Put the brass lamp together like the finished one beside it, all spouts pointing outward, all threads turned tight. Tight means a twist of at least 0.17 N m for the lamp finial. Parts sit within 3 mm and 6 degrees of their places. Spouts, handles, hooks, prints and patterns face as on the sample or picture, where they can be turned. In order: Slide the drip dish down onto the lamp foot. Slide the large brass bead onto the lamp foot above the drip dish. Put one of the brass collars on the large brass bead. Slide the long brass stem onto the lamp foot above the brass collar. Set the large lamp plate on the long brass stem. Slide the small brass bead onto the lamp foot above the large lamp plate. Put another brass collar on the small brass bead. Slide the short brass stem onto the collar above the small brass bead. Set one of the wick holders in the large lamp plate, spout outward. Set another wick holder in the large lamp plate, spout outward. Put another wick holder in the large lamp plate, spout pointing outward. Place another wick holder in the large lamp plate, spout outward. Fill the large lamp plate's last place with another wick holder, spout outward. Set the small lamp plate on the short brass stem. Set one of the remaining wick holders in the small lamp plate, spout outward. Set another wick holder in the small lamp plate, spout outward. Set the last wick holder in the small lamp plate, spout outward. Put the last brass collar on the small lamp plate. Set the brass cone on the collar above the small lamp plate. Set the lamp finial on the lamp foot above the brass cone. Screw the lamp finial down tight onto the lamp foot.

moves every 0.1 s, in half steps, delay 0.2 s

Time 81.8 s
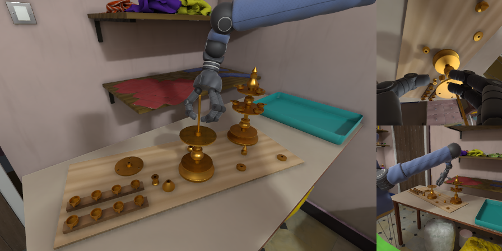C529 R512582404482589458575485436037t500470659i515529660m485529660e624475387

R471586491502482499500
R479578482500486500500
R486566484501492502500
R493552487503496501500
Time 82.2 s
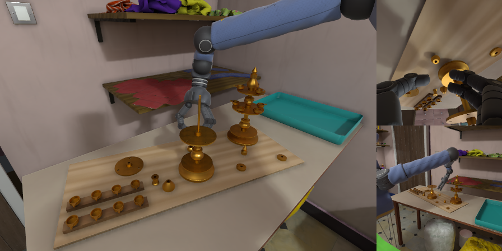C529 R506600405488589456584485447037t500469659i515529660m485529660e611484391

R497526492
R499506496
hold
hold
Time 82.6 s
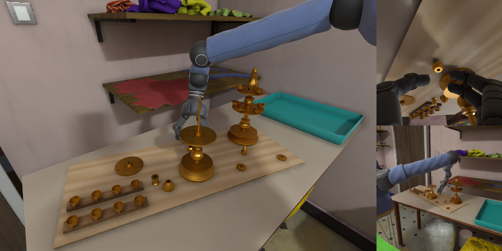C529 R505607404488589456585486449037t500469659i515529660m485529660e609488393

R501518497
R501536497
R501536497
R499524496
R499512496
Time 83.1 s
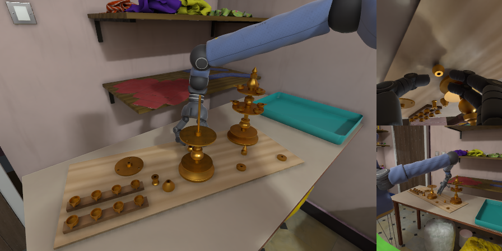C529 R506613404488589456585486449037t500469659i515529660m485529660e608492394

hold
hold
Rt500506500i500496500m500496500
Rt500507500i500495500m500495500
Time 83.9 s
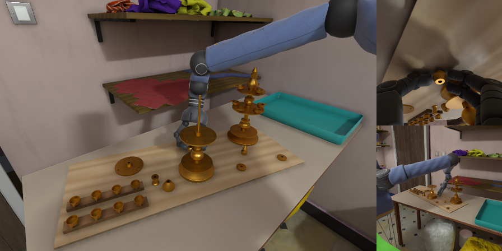C529 R506615404488589456585486449026t500476659i515525660m485524660e608493394

Rt500497500i500500499m500495500
Ri500501500m500495500
Rm500495500
Rm500495500
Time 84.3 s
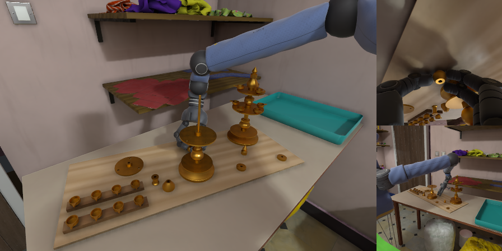C529 R506615404488589456585486449023t500475659i515523660m485519660e608493394

Rm500495500
Rm500495500
Rm500495500
Rm500495500
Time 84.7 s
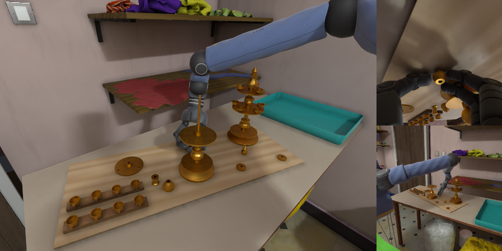C529 R506615404488589456585486449022t500473659i515523660m485513660e608493394

Rt500504499i500498499m500499499
Rt500508498i500496499m500498498
Rt500510497i500493498m500496497
Rt500505499i500496499m500497499
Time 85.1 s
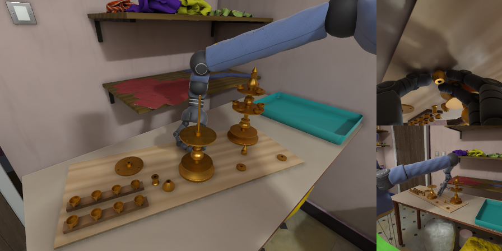C529 R506615404488589456585486449019t500475658i515523660m485509660e608493394

R499496498t500504498i500495498m500497499
R499486498t500504498i500494498
R501476497t500506497i500493497m500496498
R501468496i500492497
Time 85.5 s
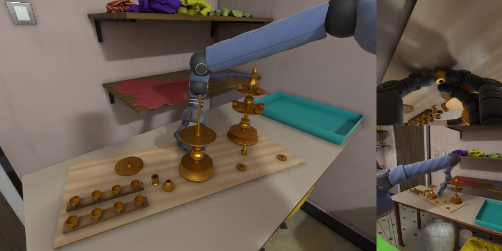C529 R506615404488589456585486449015t500478658i515522660m485508659e608492394

R499468496t500507497
R499480498t500508497i500491497m500496499e492490496
Rm500496498e493496498
Rt500508496i500490496
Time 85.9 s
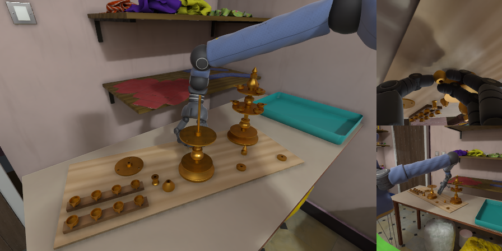C529 R506609404488589457585486449013t500478658i515522660m485506659e609489393

Rt500509496i500488495m500497499
R499492496
R499470498
R500444500
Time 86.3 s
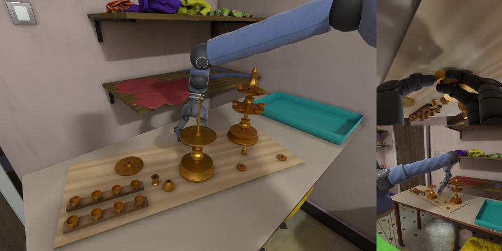C529 R506609404488589456585486449011t500480658i515522661m485504658e609489393

R501416497502502499500
R502400493501502497500
R506392487e505440479
R506392481501502497500i500487494m500500501
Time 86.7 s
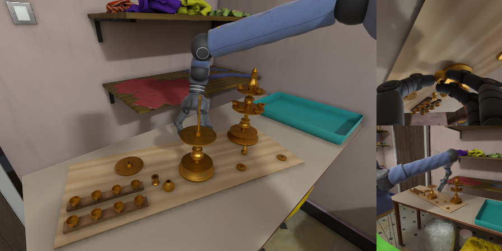C529 R506596404488590457584486448011t500480658i515522661m485504658e612480390

R505394473501502497500
R502398465501502496500
R495400457
R493402450501502497500
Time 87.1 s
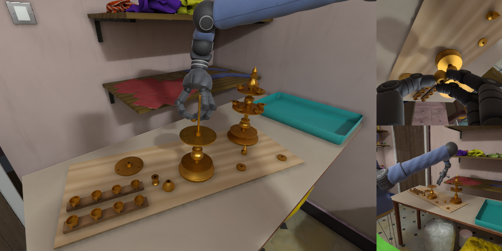C529 R507573400488590458583486446011t500480658i515522661m485504659e616468385

R498404446501502497500e508452476
R505408443e512452474
R510412444499500498500
R515424446e518456472
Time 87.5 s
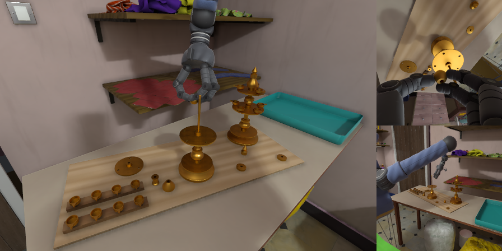C529 R507552389489591460582485445011t500480658i515522661m485504659e620457379

R516454454499500498500e518460472
R513484464e516480486
R508500480e508498497
R502500493
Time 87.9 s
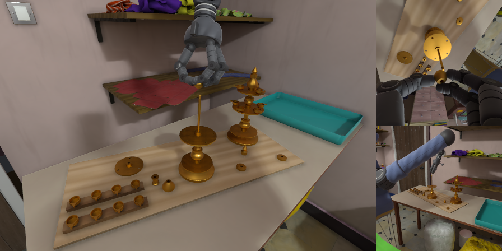C529 R510539379490591460582485444011t500480658i515522661m485504659e625449374

hold
hold
hold
hold
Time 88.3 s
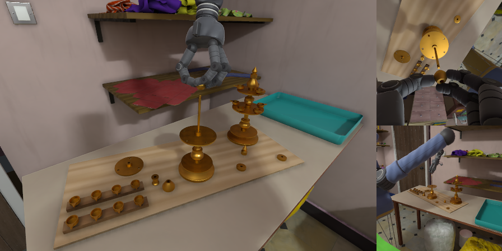C529 R510540377490591460582484444011t500480658i515522661m485504659e625449374

R500504500i500486493m500501501
R501512502
R500516500
R499514498
R498512494
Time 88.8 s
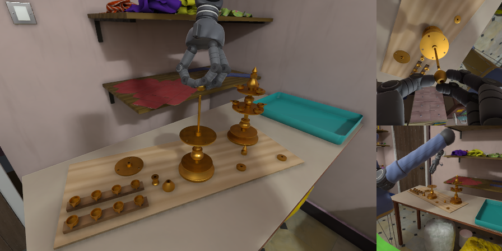C529 R510542378490591459582484444011t500480658i515522661m485504659e625451375

R498510488
R499506490
R498506494
R499504498
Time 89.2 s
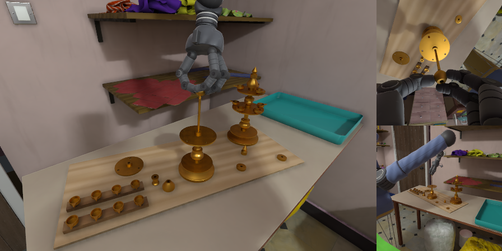C529 R510545377490591460582484444011t500480658i515522660m485504659e625452376

R499502498
hold
hold
hold
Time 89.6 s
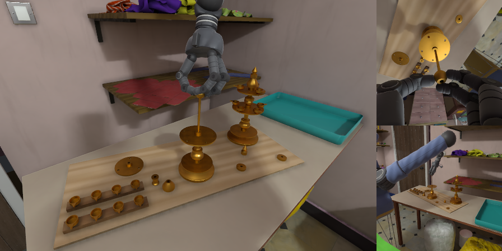C529 R510546377490591459582484444011t500480658i515522660m485504659e625453376

R499516496
R499536496
R499554496498500501500
R499564496e499538522
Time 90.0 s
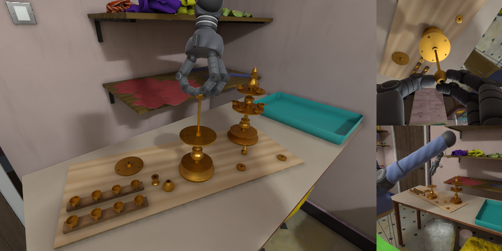C529 R510549377490591460582484444011t500480658i515522660m485504659e625455378

R499568496498502501500e498538520
R501566496i500487493m500502502
R501560496
R501552496
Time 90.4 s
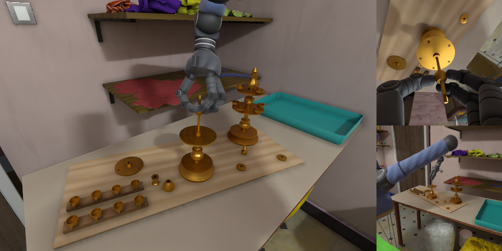C529 R510564377490590458581483444011t500480658i515522660m485504659e625463382

R499538496
R499524496
R501510496
hold
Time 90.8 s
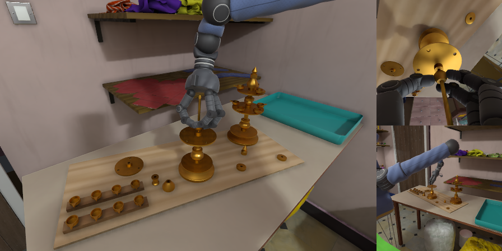C529 R510574377490590458581483444011t500480658i515522660m485504660e624468385

hold
Rt500504498i500493497m500501501
Rt500501500i500499500m500500499
Rt500498500i500501500m500502500
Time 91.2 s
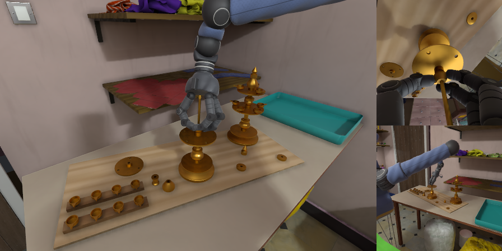C529 R510575377490590458581484444012t500479658i515523660m485504659e625469385

Rt500497500i500502500m500504500
Rt500496500i500503500m500505501
Rt500492501i500508500m500515501
Rt500491500i500513502m500526501
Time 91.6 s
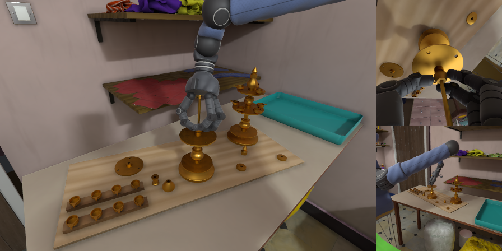C529 R510575377490590458581483444017t500476659i515525660m485506658e624469385

R499498498t500494500i500511501m500525500
Ri500503499m500514500
Ri500496499m500503501
Rt500501500i500493499
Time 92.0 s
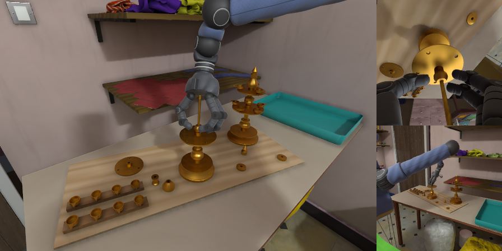C529 R510575377490590458581483444043t500469659i515536661m485531659e624469385

Rt500501500
Rm500499500
hold
hold
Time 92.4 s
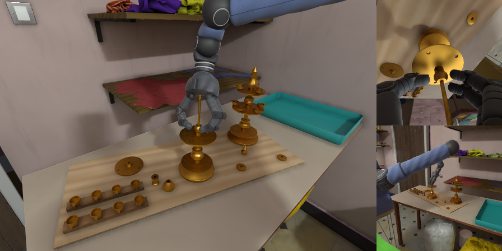C529 R510575377490590458581484444038t500469659i515530660m485530660e624469385

R503484503t500498500i500502500m500502500
R509472507
R524464513500504500500t500498500
R542468517500512500500e553488488
R569496514503524501500e593506486
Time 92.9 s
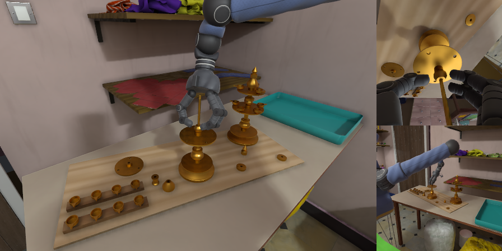C529 R512572379489590458581484444041t500468659i515531660m485531660e628467383

R586522508503534503500e626538489
R589546505501542504500e638564489
R582558503501546504500e633580487
R573570497503548501500e623582482
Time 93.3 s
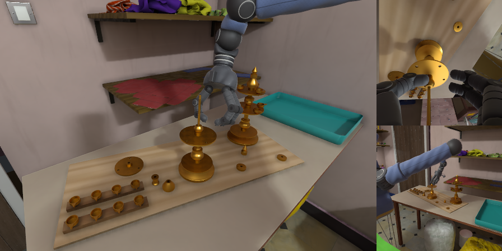C529 R527573382480591463568486428042t500467659i515532660m485531660e653473380

R569578492503550503500e618584473
R566582489503546503500
R562580491503540501500
R547574494503528501500
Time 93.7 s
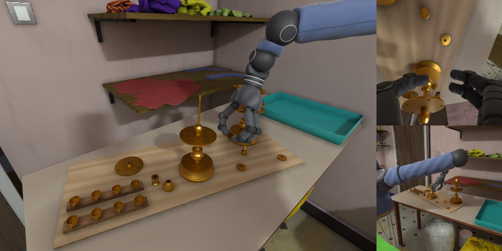C529 R543590382466590474538488408042t500467659i515532660m485531660e679491374

R524564496503514501500e537568491
R509542497e513554500
R503518497e506528500
hold
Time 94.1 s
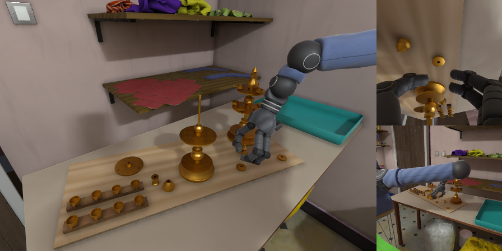C529 R552606381462591482521489403042t500467659i515532660m485531660e688504372

hold
R499500498
R499518498
R499534498
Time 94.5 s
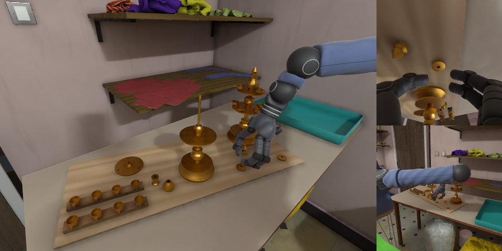C529 R552607381462591482521490403042t500467659i515532660m485531660e688505372

R499534498
R499524498
R501510496
R499500496
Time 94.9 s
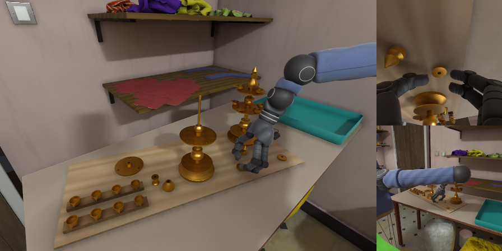C529 R552614381462591482521490403042t500467659i515532660m485531660e687508373

hold
hold
Rt500505500i500495500m500496500
Rt500506500m500495500
Ri500495500m500495500
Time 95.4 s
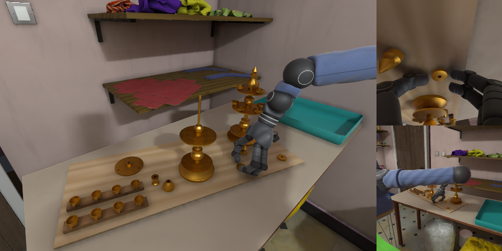C529 R552615381462591482521490403042t500467659i515532660m485531660e687508373

Rt500503500i500495500m500495500
Rt500502500i500495500m500495500
Rt500502500i500495500m500495500
Rt500503500i500495500m500495500
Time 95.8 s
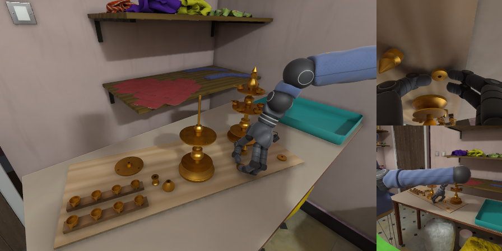C529 R552615381462591482521490403030t500473659i515525660m485525660e687508373

Rt500503500i500495500m500495500
Rt500499500i500499500m500495500
Rt500499499m500495500
Ri500500499m500495500
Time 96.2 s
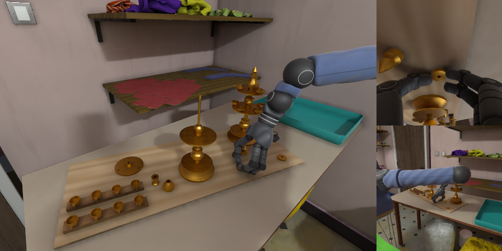C529 R552615381462591482521490403024t500475660i515522661m485519660e687508373

Rm500495500
Rm500495500
Rm500495500
Rm500495500
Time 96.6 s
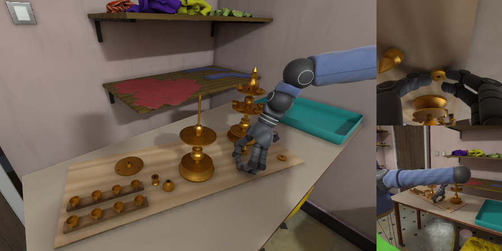C529 R552615381462591482521490403022t500474658i515521660m485514660e687508373

Rt500503500i500499500m500499500
Rt500506499i500497499m500498499
Rt500508498i500494498m500497498
R499496498t500509496i500492497m500495497
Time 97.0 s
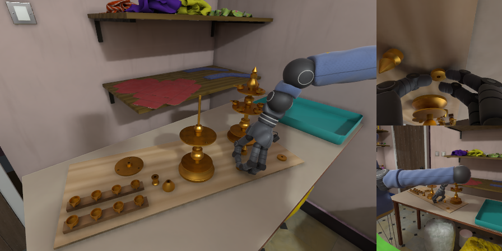C529 R552615381462591482521490403018t500475659i515522661m485509660e687508373

R499486498i500491496
R499476498t500509496i500489495m500497498
R501470496
R501470496
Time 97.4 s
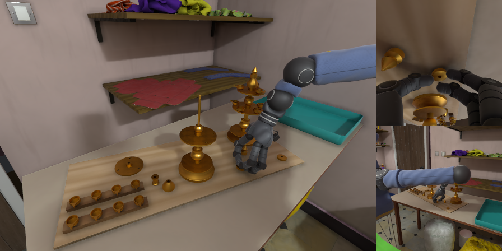C529 R552613381461591482521490403015t500477659i515523662m485505657e687508373

R499480498
hold
hold
hold
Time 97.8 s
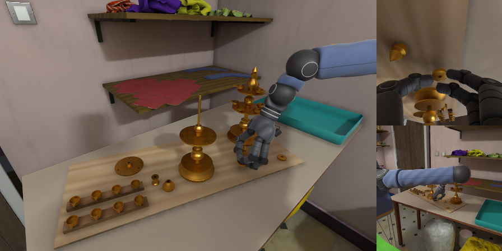C529 R552609381462591482521490403014t500477659i515523662m485504657e688507372

R495474498e499486498
R490446497499496498500
R475424496499488498500
R462416494500480500500
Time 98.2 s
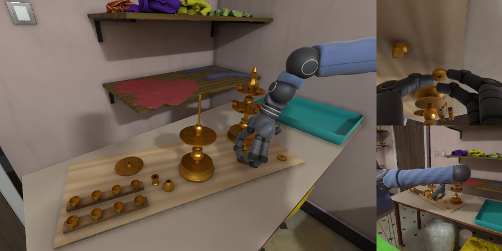C529 R551604381462591482522490403014t500477659i515523662m485504657e687503372

R456410495500474500500e451448517
R454408497500472500500e447444517
R455406499502470499500e444444516
R457408498500468500500e439440513
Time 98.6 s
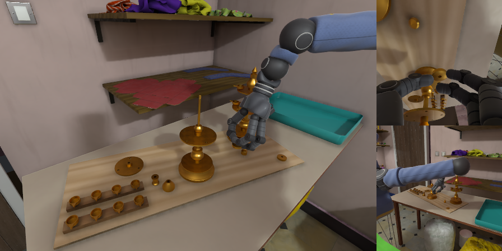C529 R542585380466591475539490408014t500477659i515523662m485504657e677492376

R457406498500466500500e432436511
R455408499499466498500e425434510
R451410498499468498500e422434507
R446414498500468500500e418434504
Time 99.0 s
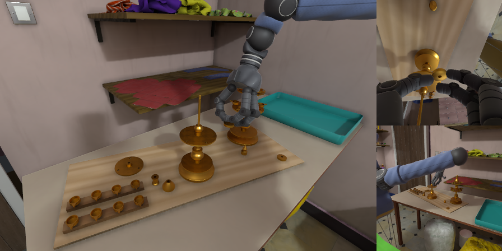C529 R533565381473591468561490421014t500477659i515523662m485504657e662478378

R445414494500470500500e416434498
R445416490500474500500e417436493
R447420487500478500500
R450430486502484499500
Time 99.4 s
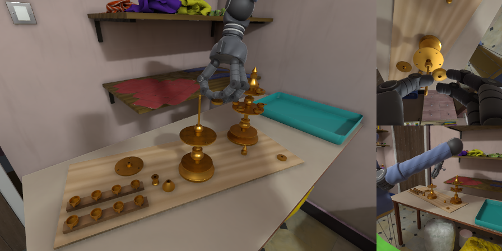C529 R521546380481591462577490437014t500477659i515523662m485504657e644463378

R459458487502490499500
R469486490
R483500493
hold
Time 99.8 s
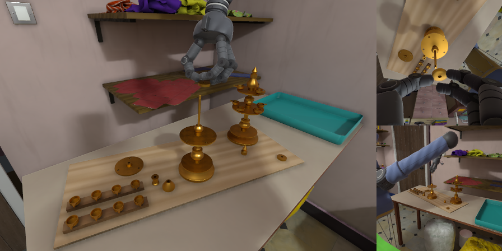C529 R512537378484591461582490443014t500477659i515523662m485504657e633455377

hold
hold
hold
hold
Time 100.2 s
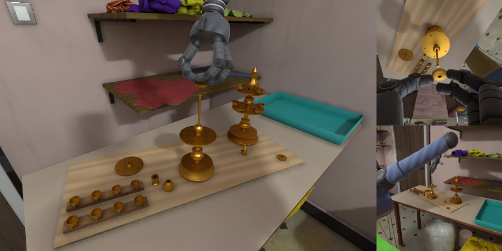C529 R511537378484591461582490443014t500477659i515523662m485504657e632456377

R500508500
R501520504
R501524502
R499520498
R495516493
